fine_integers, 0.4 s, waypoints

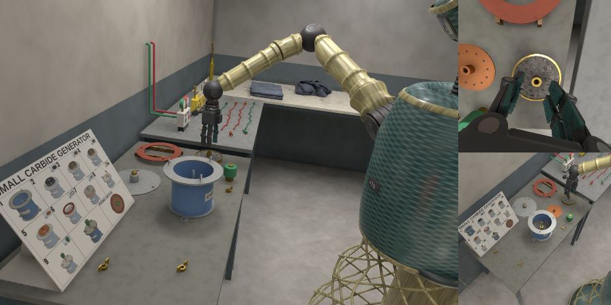R 662 -588 97, 0 0 -100, -45 -89 0, 47. Camera 699 770 660, -9 -91 -41, -99 5 10
66153,-58841,9743,-30565,7217,2,4747

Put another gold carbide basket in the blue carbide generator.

65805,-59203,3955,-30607,7242,-43,4747
